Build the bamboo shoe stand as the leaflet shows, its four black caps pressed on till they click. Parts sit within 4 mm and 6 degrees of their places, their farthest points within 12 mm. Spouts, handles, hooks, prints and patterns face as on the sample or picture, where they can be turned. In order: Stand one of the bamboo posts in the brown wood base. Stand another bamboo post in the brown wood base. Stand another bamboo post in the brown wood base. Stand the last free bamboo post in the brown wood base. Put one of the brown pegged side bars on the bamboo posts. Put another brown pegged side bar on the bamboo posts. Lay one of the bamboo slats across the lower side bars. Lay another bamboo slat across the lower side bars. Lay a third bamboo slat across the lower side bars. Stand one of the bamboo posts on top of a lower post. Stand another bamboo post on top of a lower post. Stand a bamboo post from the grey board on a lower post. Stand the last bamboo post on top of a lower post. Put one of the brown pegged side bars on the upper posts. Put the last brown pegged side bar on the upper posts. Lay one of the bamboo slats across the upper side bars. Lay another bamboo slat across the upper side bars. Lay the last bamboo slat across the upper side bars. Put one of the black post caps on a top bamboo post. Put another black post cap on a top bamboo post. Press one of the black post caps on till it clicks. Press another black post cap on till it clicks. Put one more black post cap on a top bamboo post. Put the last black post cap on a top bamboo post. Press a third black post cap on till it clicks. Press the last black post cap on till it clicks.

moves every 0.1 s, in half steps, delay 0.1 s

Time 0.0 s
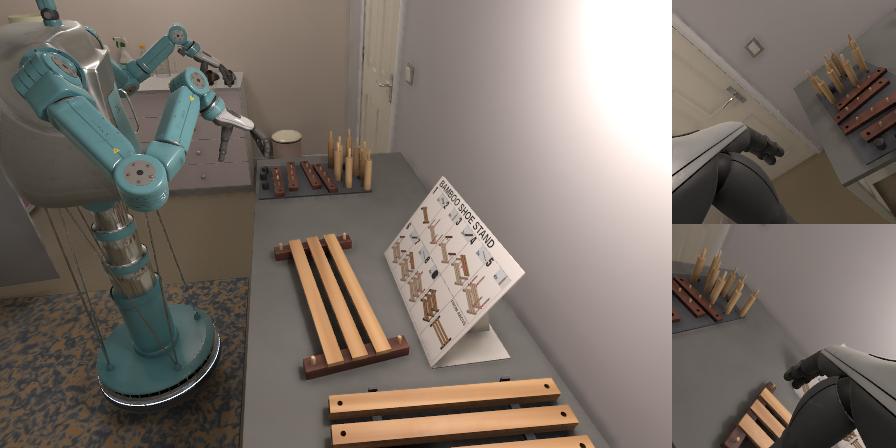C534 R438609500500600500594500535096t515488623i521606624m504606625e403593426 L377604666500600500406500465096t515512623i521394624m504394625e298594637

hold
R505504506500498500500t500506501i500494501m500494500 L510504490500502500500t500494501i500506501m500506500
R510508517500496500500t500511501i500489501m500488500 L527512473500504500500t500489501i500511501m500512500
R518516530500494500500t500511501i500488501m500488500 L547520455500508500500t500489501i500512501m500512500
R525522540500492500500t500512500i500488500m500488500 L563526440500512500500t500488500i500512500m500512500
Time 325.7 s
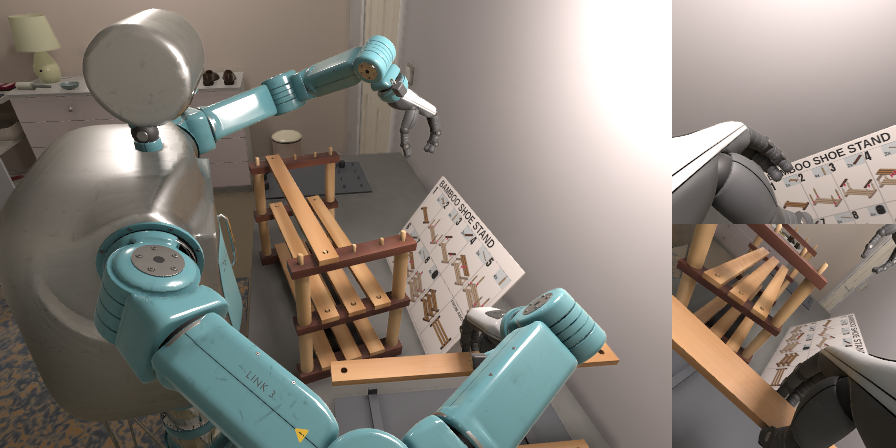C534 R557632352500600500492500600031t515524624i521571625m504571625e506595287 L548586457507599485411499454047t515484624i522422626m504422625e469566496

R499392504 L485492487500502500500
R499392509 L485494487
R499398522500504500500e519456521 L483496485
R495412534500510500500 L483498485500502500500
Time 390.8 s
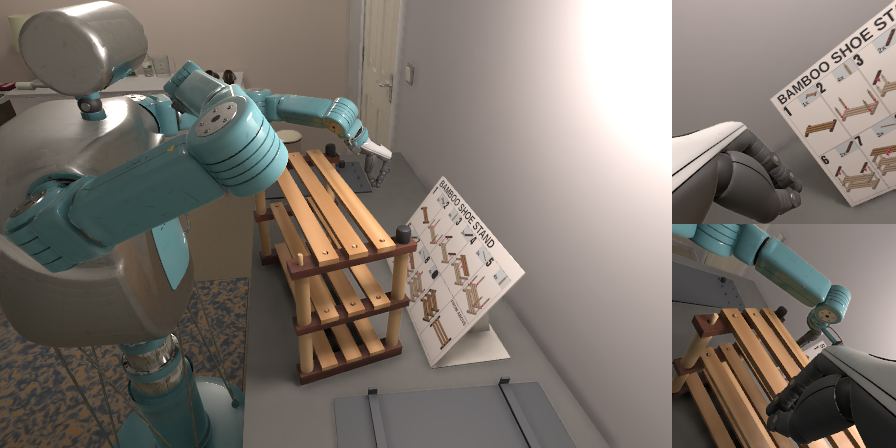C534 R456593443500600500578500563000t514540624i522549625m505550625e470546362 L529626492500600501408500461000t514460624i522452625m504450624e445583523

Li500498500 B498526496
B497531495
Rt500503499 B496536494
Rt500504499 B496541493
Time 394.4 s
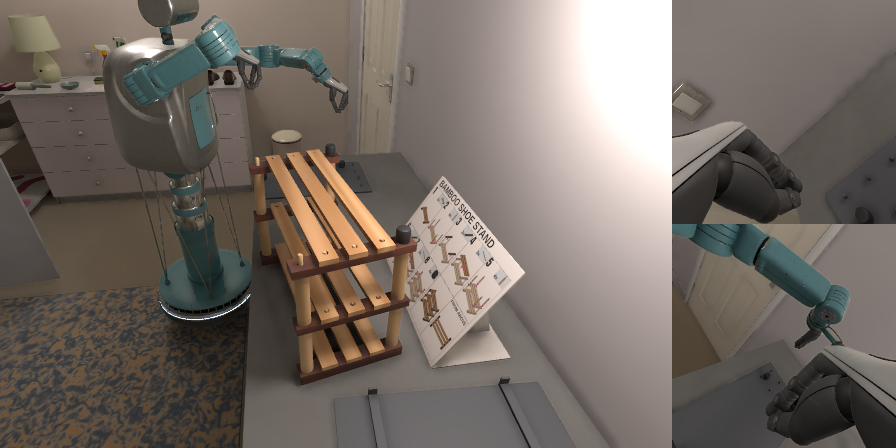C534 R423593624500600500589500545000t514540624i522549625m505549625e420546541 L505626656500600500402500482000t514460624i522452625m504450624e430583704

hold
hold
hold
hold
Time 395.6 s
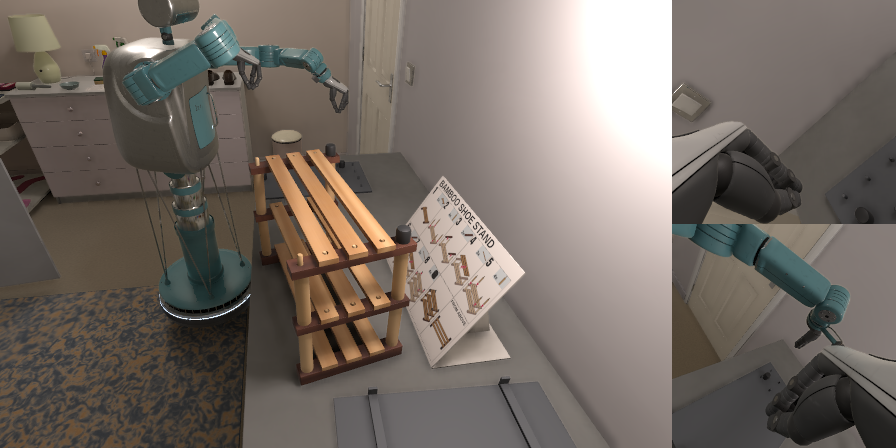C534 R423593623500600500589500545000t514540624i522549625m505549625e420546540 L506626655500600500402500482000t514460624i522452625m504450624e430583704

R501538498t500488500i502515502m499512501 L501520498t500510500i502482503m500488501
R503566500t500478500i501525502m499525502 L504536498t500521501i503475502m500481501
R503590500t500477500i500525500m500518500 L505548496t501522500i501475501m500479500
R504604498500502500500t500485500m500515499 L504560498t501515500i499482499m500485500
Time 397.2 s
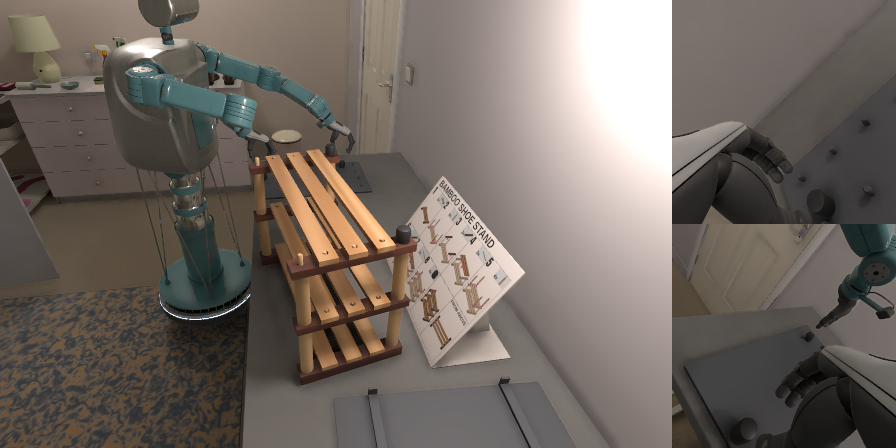C534 R426668622500600500590500543043t515518624i521575625m504575625e427596546 L509671653500600501401500484043t515482624i522424626m504425625e429604693

hold
hold
R502502501 L500502500
R502514501e492522497 L500514500498500499500
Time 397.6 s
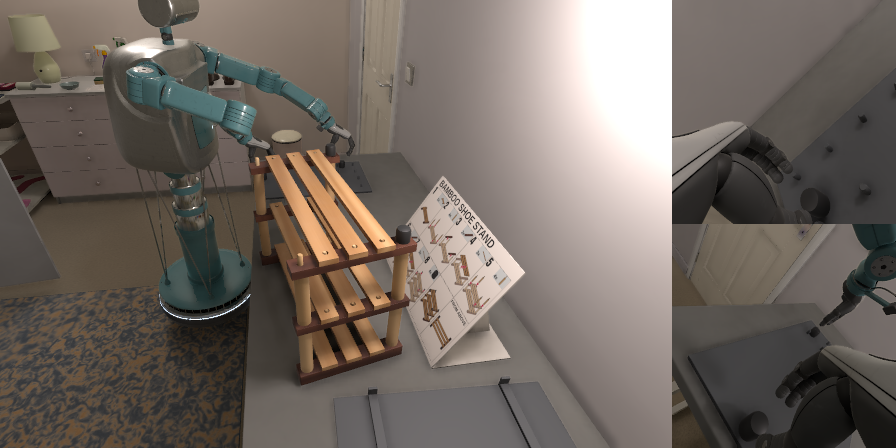C534 R426673622500600500590500543043t515518624i521575625m504575625e426599546 L509673652500600500401500484043t515482624i522424626m504425625e429605691

R502526501e486540492 L500528500
R501534498e485538494 L500536500
R501534498498500499500 L500536500
R500530500 L500530500
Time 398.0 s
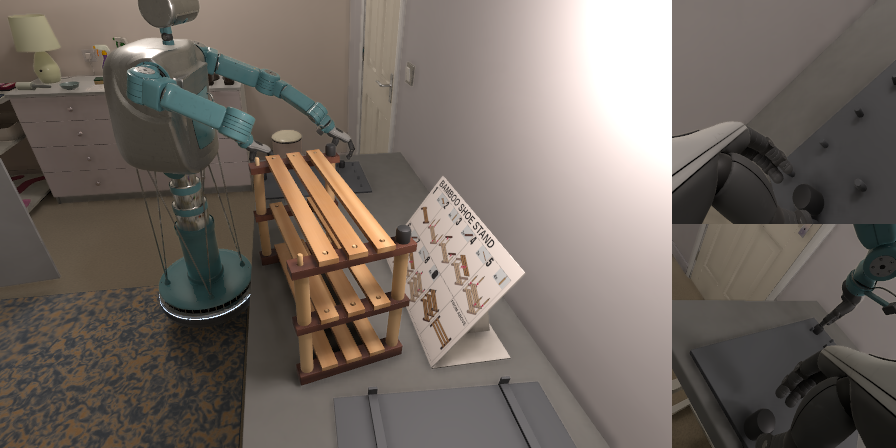C534 R426678622500600500591500542043t515518624i521575625m504575625e424605545 L509678652500600500401500484043t515482624i522424626m504425625e428607689

R499522502 L500524500
R500512500 L500512500
R500504500
hold
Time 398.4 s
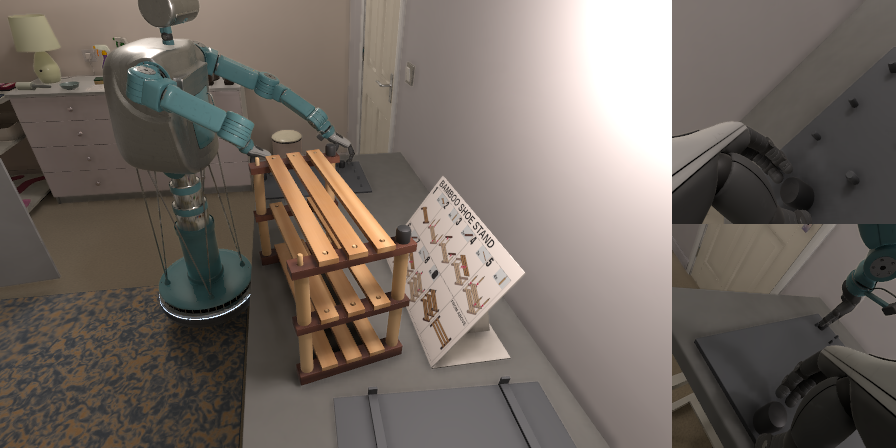C534 R426683622500600499590500543043t515518624i521575625m504575625e423608546 L509683652500600500401500484043t515482624i522424626m504425625e427610687

hold
Rt500504500i500495500m500495500 Lt500495501i500506500m500505500
hold
Ri500495500 Li500506500m500505500
Rt500503500i500495500m500495500 Lt500495500i500506500m500505500
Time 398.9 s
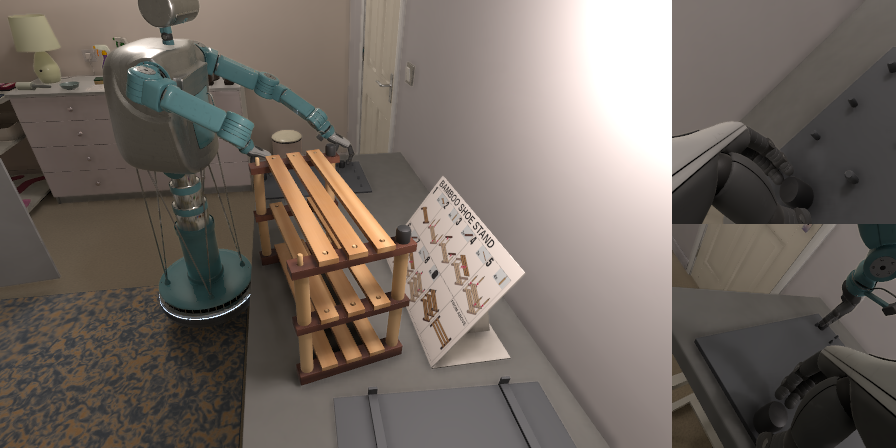C534 R426683622500600499590500543037t515520624i521572625m504572625e423608546 L509683652500600500401500484036t515479625i522428626m504428625e427610687

Rt500503500i500495500 Lt500494500i500506500m500505500
Ri500495500m500495500 Lt500494500i500506500m500505500
Rt500503500i500495500m500495500 Lt500494500i500506500m500505500
Rt500503500i500495500m500495500 Lt500499500i500501500m500505500
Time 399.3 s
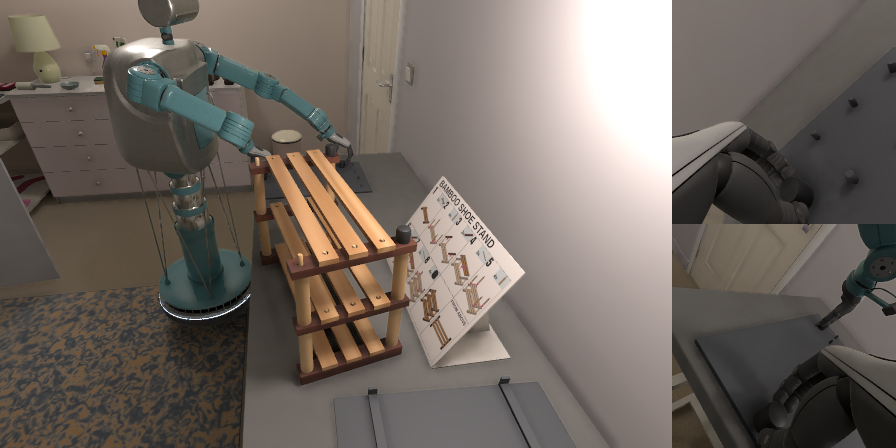C534 R426683622500600499590500543029t515523624i521566625m504567625e423608546 L509683653501600500401500484025t515474625i522434626m504434625e427610687

Rt500503500i500495500m500495500 Lm500505500
Rt500499500i500499499m500495500 Lt501496499i499503499m500501500
Ri500500499m500495500 Lt501488497i499508498m500501499
Rm500495500 Lt501483496i499511497m500502498
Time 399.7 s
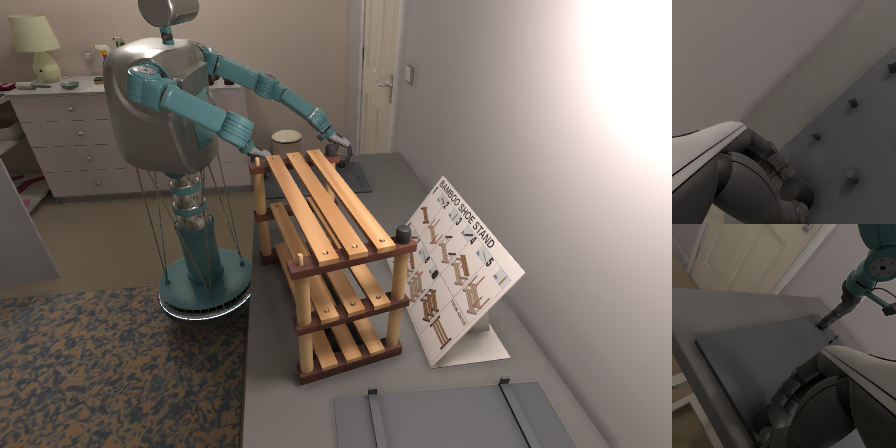C534 R426683622500600499590500543023t515524624i521563626m504561625e423608546 L509683653501600500401500484023t515474625i522435626m504438626e427610687

Rm500495500 Lm500503498
Rt500506500i500498500m500500499 Li499511497m500504498
Rt500510498i500496499m501500499
hold
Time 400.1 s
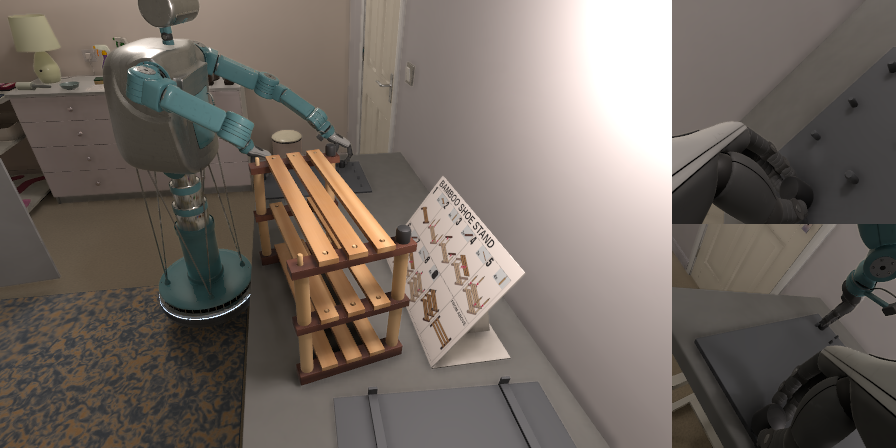C534 R426683622500600499590500543022t516523624i521563625m504557626e423608546 L509683653501600500401500484020t515472625i521436626m504438625e427610687

Rt500509498i500494499m501496499
Rt500509498i500493498m500495498
Rt501511498i500492498m500494498
hold
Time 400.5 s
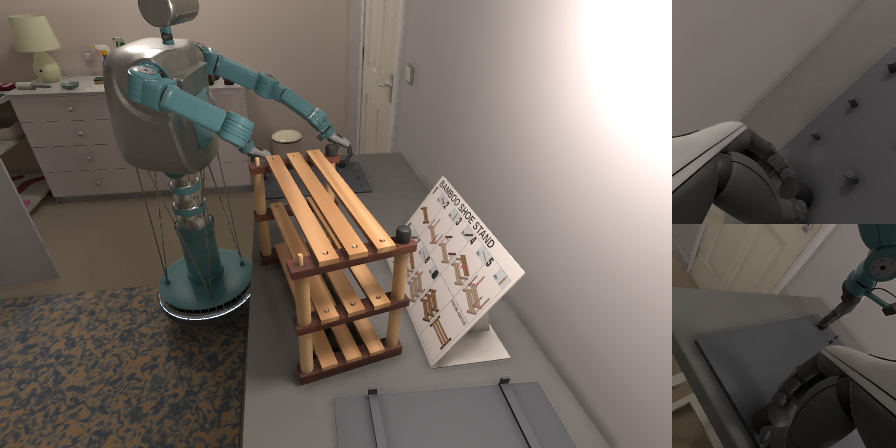C534 R426683622500600499590500543020t515526624i521562625m504559625e423608546 L509683652501600500401500484020t515472625i521436626m504438625e427610687

hold
Ri499493498m500496498
hold
hold
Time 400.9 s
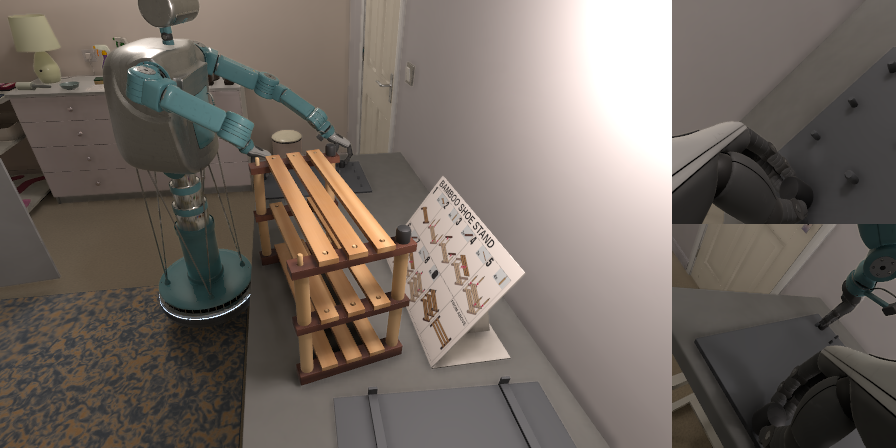C534 R426683622500600499590500543020t516525624i521562625m504558625e423608546 L509683652501600500401500484020t515472625i521436626m504438625e427610687

hold
hold
R500488500 L500492500
R500466500 L500476500
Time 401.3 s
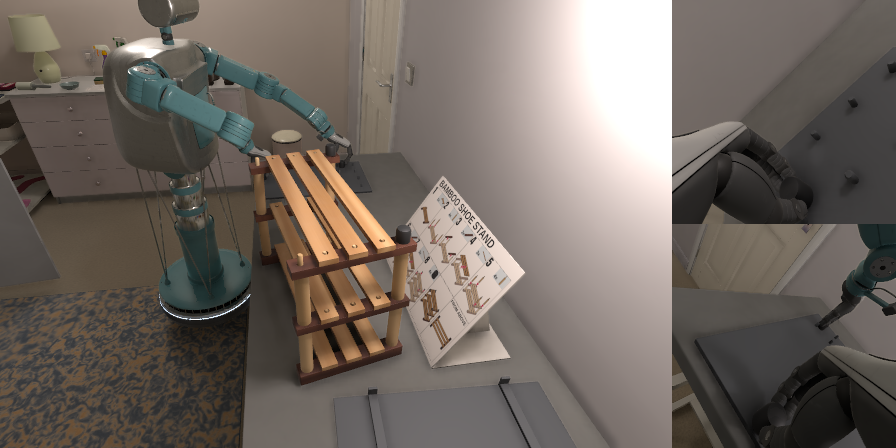C534 R426683622500600499590500543020t516525624i521562625m504558625e423608546 L509683652500600500401500484020t515472625i521436626m504438625e427610687

R501440498e513462492 L502454501
R506418495e517446487 L500434500t500486496m500503499
R517410483500498500500e514436471 L494424501499502502500
R533414467500494500500e506428450 L486420505499504502500
